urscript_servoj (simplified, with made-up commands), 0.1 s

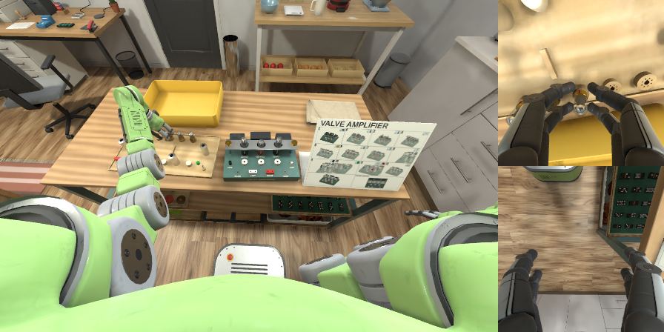R joints 71 -12 74 55 112 157 39, 217 -593 869, 0 0 -100, 100 3 0, 126, tips 18 -74 147, 18 74 147, -18 74 147, -18 -74 147. L joints 27 45 14 44 148 116 8, 648 450 837, 17 -5 -99, 29 96 0, 17, tips 19 17 147, 18 -16 146, -18 -19 147, -18 18 147. Torso joints 645. Base. Camera 101 3 1476, 52 2 -86, 4 -100 0
right: servoj([1.2412, -0.2176, 1.2870, 0.9620, 1.9518, 2.7467, 0.6791])
right: rq_move(0)
right: set_thumb([0.018, -0.074, 0.147])
right: set_index([0.018, 0.074, 0.147])
right: set_middle([-0.018, 0.074, 0.147])
right: set_ring([-0.018, -0.074, 0.147])
left: servoj([0.4667, 0.7870, 0.2383, 0.7599, 2.5800, 2.0311, 0.1475])
left: rq_move(221)
left: set_thumb([0.019, 0.017, 0.147])
left: set_index([0.018, -0.016, 0.146])
left: set_middle([-0.018, -0.019, 0.147])
left: set_ring([-0.018, 0.018, 0.147])
set_torso([0.645])
set_base([0.000, 0.000, 0.0000])

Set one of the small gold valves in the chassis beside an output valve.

left: servoj([0.4667, 0.7847, 0.2602, 0.7652, 2.5601, 2.0678, 0.1301])
left: rq_move(218)
left: set_index([0.018, -0.017, 0.146])
left: set_middle([-0.018, -0.016, 0.147])
left: set_ring([-0.018, 0.016, 0.147])
set_base([0.000, 0.000, -0.0002])
